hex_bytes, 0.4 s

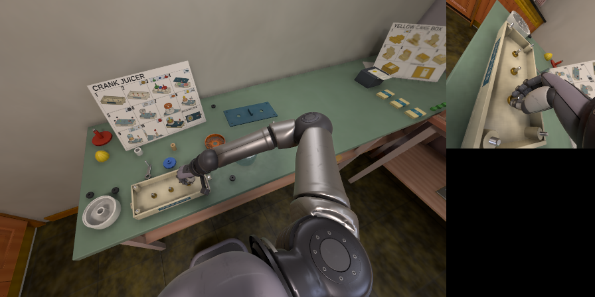R -142 603 259, -1 100 1, -99 -1 14, 3, tips 12 30 105, 19 46 104, 5 46 104, -8 34 56. Base. Head -22 55. Camera 634, 0 82 58, 100 0 0

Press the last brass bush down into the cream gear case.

7FD80B7AD8008008007E280973B7FB8069027F37FC9027F3800800800800800800800800
